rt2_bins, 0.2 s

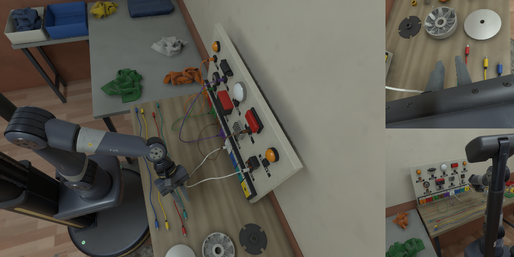R 438 -231 141, 26 -66 -71, -94 -35 -1, 23. Base. Camera 394 -395 925, 17 49 -86, 96 -27 4

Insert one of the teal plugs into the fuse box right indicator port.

0 128 122 114 128 128 100 203 128 128 128
